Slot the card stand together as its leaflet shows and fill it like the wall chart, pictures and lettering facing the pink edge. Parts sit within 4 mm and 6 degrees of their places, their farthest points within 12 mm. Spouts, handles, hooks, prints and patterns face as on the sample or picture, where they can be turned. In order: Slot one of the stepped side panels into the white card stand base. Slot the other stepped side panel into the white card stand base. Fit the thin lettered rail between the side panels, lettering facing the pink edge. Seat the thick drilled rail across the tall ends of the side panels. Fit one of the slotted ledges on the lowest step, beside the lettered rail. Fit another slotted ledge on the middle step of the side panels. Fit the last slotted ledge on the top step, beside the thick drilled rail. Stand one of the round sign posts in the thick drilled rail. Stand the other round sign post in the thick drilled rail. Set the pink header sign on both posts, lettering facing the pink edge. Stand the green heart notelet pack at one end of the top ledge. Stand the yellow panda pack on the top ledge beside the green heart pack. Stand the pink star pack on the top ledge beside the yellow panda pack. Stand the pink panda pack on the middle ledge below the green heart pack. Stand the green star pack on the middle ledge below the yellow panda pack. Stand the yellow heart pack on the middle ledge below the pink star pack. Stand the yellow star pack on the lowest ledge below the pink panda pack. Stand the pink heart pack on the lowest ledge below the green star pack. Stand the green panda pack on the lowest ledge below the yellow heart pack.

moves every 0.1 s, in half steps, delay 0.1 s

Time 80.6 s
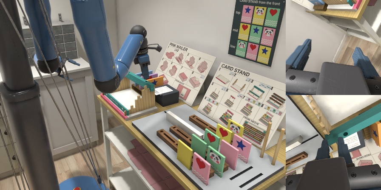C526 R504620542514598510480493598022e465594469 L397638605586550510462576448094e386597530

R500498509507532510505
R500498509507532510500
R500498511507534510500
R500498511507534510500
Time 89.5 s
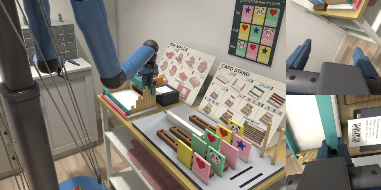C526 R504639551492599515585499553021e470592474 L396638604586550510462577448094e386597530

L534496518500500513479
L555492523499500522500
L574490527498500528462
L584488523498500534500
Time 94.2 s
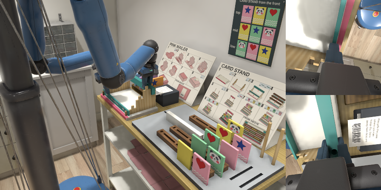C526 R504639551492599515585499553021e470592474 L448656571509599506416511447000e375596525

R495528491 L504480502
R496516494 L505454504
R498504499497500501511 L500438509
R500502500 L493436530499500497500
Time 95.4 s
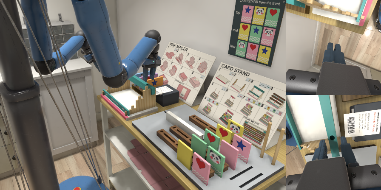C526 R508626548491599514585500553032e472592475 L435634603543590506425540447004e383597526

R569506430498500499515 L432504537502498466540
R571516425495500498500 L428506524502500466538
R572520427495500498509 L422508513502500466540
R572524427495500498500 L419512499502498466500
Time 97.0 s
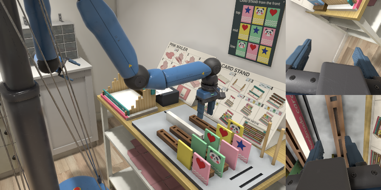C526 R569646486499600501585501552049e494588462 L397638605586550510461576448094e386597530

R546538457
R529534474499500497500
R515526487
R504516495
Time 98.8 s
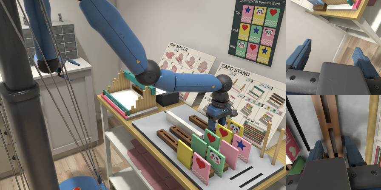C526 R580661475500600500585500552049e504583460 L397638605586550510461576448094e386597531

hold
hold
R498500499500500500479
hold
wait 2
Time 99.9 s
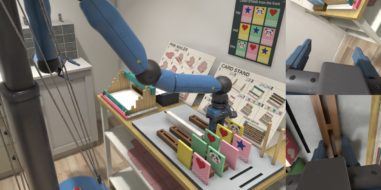C526 R580662475500600500585500552035e504582460 L397638605586550510461576448094e386597531

R500452500
R500434500
R497416501
R490406502499502502500
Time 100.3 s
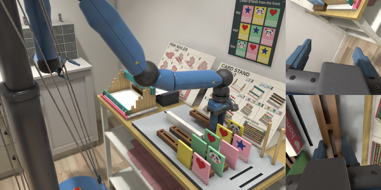C526 R580652475500600500585500552035e502584460 L397638605586550510461576448094e386597531

R472418505499508502500
R455438506500516500500
R446462508500524500500
R443482509499532502500
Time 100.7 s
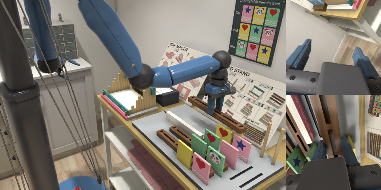C526 R574634476500600500589500547034e497587459 L397638605586550510461576448094e386597531

R445494510499536502500
R447498511502536501500
R446500513502536501500
R445500515500536500500
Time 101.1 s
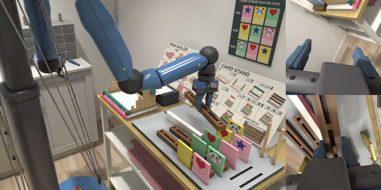C526 R564632478500600499597500525034e487591458 L397638605586550510461576448094e386597531

R447500515501536498500
R447500515501538498500
R447500515501538498500
R448500518503536497500
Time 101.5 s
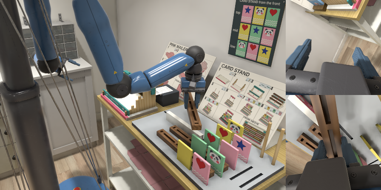C526 R550632482501600500600499493034e476594457 L397638605586550510461576448094e386597531

R449500521503536497500
R449500521503536499500
R449500521502536501500
R448500523502536501500
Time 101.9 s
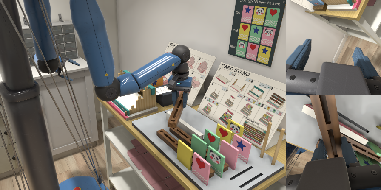C526 R540632485503600501595497468034e466596455 L397638605586550510461576448094e386597531

R450500523502536501500
R452500524504536502500
R451500526503538503500
R450500528501538503500
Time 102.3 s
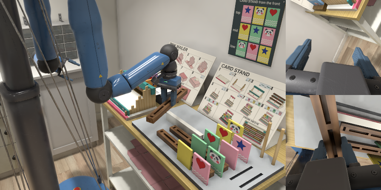C526 R527632491504600502580498440034e459597452 L397638605586550510461576448094e386597531

R452498529502536501500
R454498529504536502500
R455500532504536502500
R455500532502538501500
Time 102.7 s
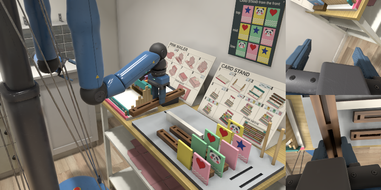C526 R518632497503600502562499422034e455597449 L397638605586550510461576448094e386597531

R455500532501538503500
R456500533503536503500
R456500535504536502500
R457500536502536501500
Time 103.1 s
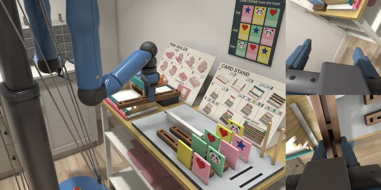C526 R506633505502600502534501406034e453597447 L397638605586550510461576448094e386597531

R459498536501538503500
R458498538503538503500
R460500539503536503500
R462500540501536503500
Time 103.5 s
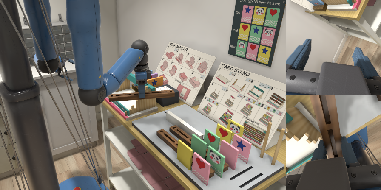C526 R498633512502600503509502400034e454597447 L397638605586550510461576448094e386597531

R463498543501538503500
R463500543501538503500
R463500543501536503500
R465498543501536503500
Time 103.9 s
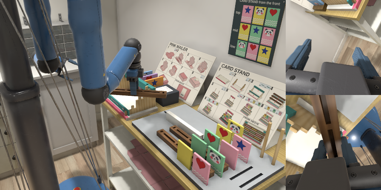C526 R488633523502600503477503403034e457597451 L397638605586550510461576448094e386597531

R467500544499536502500
R468502542499536502500
R467504544499538502500
R469506545499538502500
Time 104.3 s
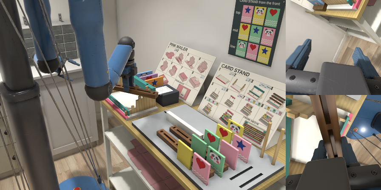C526 R481633532501600502451502413034e458596458 L397638605586550510461576448094e386597530

R470508546497536501500
R470510546499536502500
R471516549499536502500
R471524549500534500500
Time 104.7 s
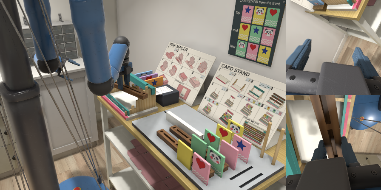C526 R474636543500600500428500431034e459595466 L397638605586550510461576448094e386597530

R474538548500524500500
R478548543502514501500
R486544526
R494534508502502501500
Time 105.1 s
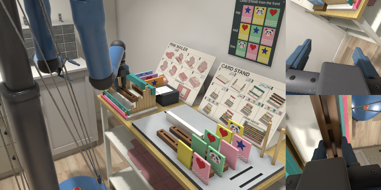C526 R468643552500600499416500445034e459593475 L397638605586550510461576448094e386597530

R499516502
R501504498
hold
R500498500
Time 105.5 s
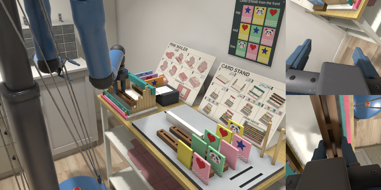C526 R467649555500600500415500447034e459593475 L397638605586550510461576448094e386597531

hold
hold
hold
R500500500
R500504500
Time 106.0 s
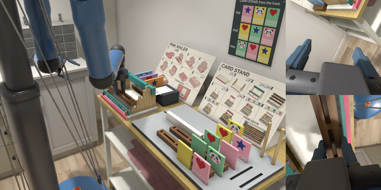C526 R467649555500600500415500447034e459593475 L397638605586550510461576448094e386597531

R500508500
R500508500
R500508500
R500510500
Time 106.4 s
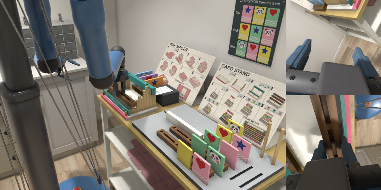C526 R467651555500600500415500447034e459593475 L397638605586550510461576448094e386597531

R501510498
R500510500
R500512500
R500512500
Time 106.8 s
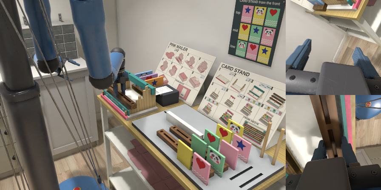C526 R467653555500600500415500447034e459593475 L397638605586550510461576448094e386597531

R501512498
R499510497
R499510497
R499512497
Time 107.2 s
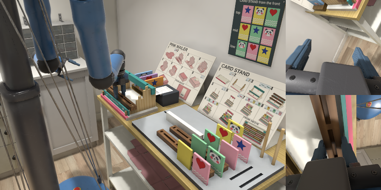C526 R467655554500600500415500447034e459593475 L397638605586550510461576448094e386597531

R500516496
R500518496
hold
hold
R499510497
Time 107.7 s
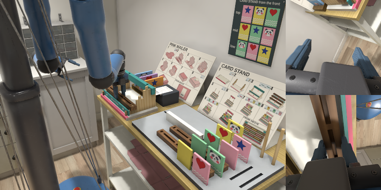C526 R467655555500600500415500447034e459593475 L397638604586550510461576448094e386597531

R500502500500500500512
hold
R500500500
hold
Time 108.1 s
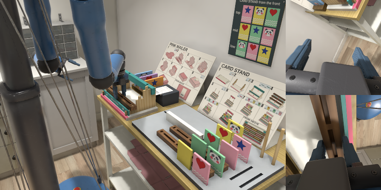C526 R467655555500600500415500447040e459593475 L397638605586550510461576448094e386597531

R500496500
R500482500
R501466498
R503446493
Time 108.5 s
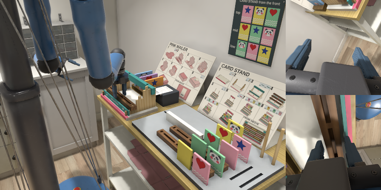C526 R467654555500600500415500447046e459593475 L397638605586550510461576448094e386597531

R511434481
R527440460
R542454436
R552472420
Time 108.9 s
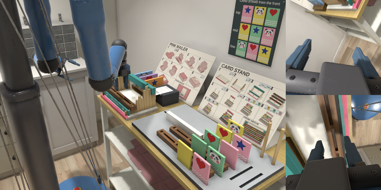C526 R471639548500600500415500447046e459594471 L397638605586550510461576448094e386597531

R556488411498500499503
R559500408
R559508408
R559512408
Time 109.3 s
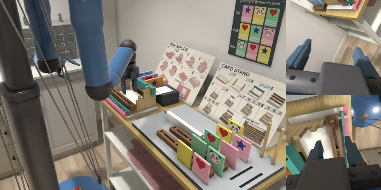C526 R484637529500600500415500447049e459596457 L397638605586550510461576448094e386597531

R558512410
R559514408
R559514408
R559514408
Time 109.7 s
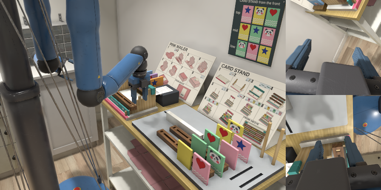C526 R495639511499600500415500447049e453597445 L397638605586550510461576448094e386597531

R559514408
R558514410
R559514408
R559514408
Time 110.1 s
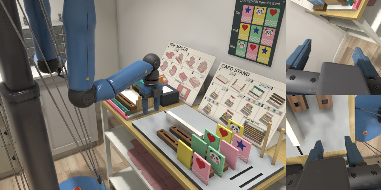C526 R508642491499600500415500447049e446596443 L397638605586550510461576448094e386597531

R559514408
R559514408
R559516408498502499500
R558520410
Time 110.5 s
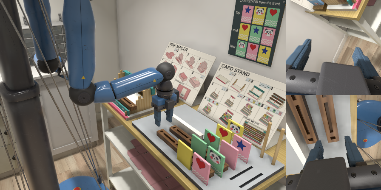C526 R523645469499600501415500447049e446596447 L397638605586550510461576448094e386597531

R559524413
R551530422
R540532437
R527532460
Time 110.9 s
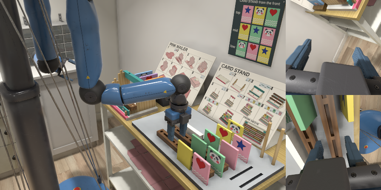C526 R534651451499600500415500448049e454597450 L397638605586550510461576448094e386597531

R514528478
R506516492
hold
hold
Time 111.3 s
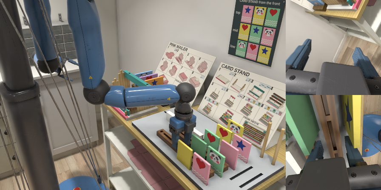C526 R537656447500600500415500448049e458597450 L397638605586550510461576448094e386597531

hold
R500512500
R500524500
R500526500
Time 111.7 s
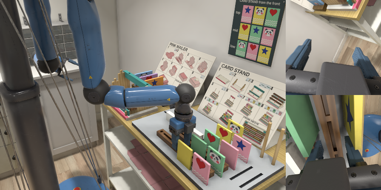C526 R537658447500600500415500448049e458597450 L397638605586550510461576448094e386597531

R500522500
R500512500
hold
hold
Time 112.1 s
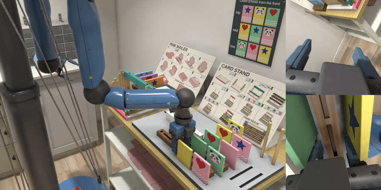C526 R537662447500600500415500448049e458597450 L397638605586550510461576448094e386597531

R500500500500500500479
hold
hold
hold
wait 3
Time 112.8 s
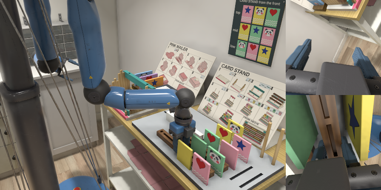C526 R537662447500600500415500448035e458597450 L397638605586550510461576448094e386597531

hold
R498492499
R498482499500500500490
R500464500
R499444502
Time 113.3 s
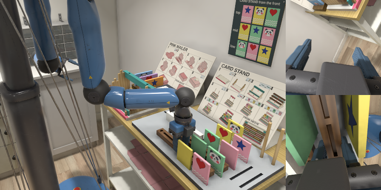C526 R537660447500600500415500448035e457597450 L397638605586550510461576448094e386597531

R495426511
R487414525501500498500
R477414542
R467428562500500496500
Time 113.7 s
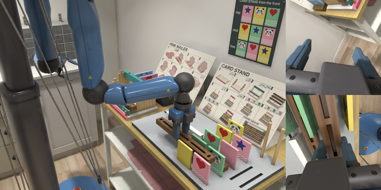C526 R536644449501600500415501448034e456597450 L397638605586550510461576448094e386597531

R460448578
R452472590503500499500
R451488594
R448494595
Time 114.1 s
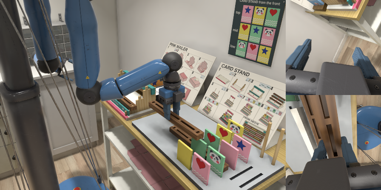C526 R527632466503600500415503448034e451597449 L397638605586550510461576448094e386597531

R449496598
R449496598504500500500
R449496598
R449498598506498501500
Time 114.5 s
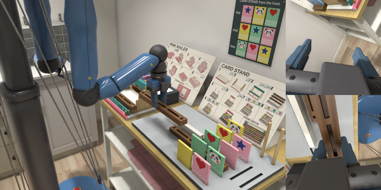C526 R517631484503600500415503448034e449596446 L397638605586550510461576448094e386597530

R449498598507498499500
R449496598
R449496598504500502500
R449496598
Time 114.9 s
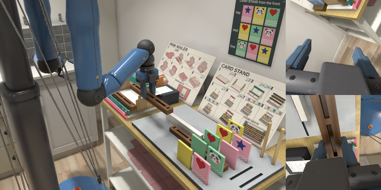C526 R506631506505600504415506447034e454597447 L397638605586550510461576448094e386597530

R449496598504500502500
R449496598504500502500
R449496598503500503500
R449496598500500504500
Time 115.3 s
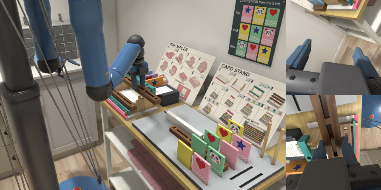C526 R494630527504600505415506447034e460596457 L397638605586550510461576448094e386597530

R449498598498500504500
R447504597497500503500
R452514586495500502500
R461526570495500502500
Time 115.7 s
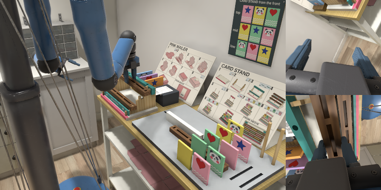C526 R482630551501600503415503447034e462593474 L397638605586550510461576448094e386597530

R473532549
R486532526499500502500
R496524509499500502500
hold
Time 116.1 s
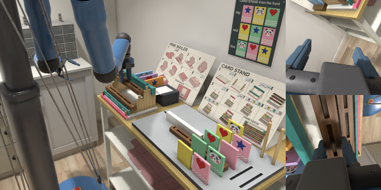C526 R475636562500600500415500447034e462590484 L397638605586550510461576448094e386597531

R500502500
hold
hold
hold
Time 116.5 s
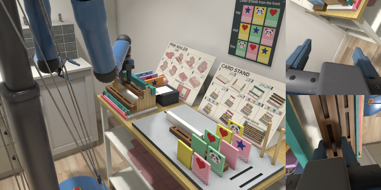C526 R475638562500600500415500447034e462590484 L397638605586550510461576448094e386597530

R500502500
R500504500
R500508500
R500510500
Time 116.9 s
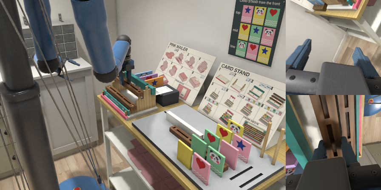C526 R475638562500600500415500447034e462590484 L397638605586550510461576448094e386597531

R500510500
R500508500
R500510500
R500512500
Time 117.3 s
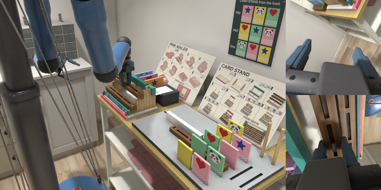C526 R475641562500600500415500447034e462590484 L397638605586550510461576448094e386597531

R500510500
R500510500
R501510498
R499510497
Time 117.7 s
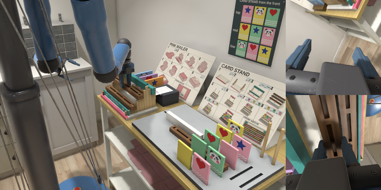C526 R475643562500600500415500447034e462590484 L397638605586550510461576448094e386597531

R499512497
R499512497
R499516497500500500500
R499518497
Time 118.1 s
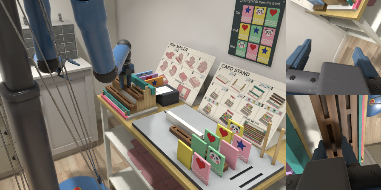C526 R475644562500600500415500447034e462590484 L397638604586550510461576448094e386597531

hold
hold
R499510497
R500502500501500498512
hold
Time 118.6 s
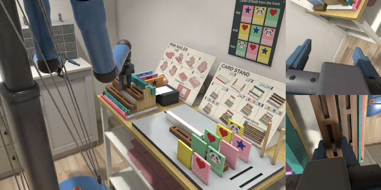C526 R475644562500600500415500447034e462590484 L397638604586550510461576448094e386597531

hold
hold
R500500500500500500500
hold
